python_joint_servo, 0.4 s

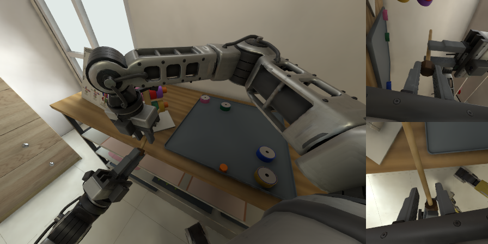R joints 98 17 -88 106 -88 98 130, 385 -22 134, 11 -10 -99, -66 -75 0, 31. L joints 1 39 -42 120 -6 21 -60, 352 10 110, 43 -84 33, -26 24 94, 22. Torso joints 334. Base. Head -23 42. Camera 117 -33 414, 69 -29 -67, -39 -92 0
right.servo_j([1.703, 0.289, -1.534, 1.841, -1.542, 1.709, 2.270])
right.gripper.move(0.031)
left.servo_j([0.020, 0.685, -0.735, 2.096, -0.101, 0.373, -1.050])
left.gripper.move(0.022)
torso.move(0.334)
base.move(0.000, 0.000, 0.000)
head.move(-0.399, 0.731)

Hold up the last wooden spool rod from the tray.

right.servo_j([1.719, 0.291, -1.515, 1.842, -1.518, 1.723, 2.267])
right.gripper.move(0.034)
left.servo_j([0.021, 0.686, -0.736, 2.097, -0.102, 0.372, -1.051])
left.gripper.move(0.000)
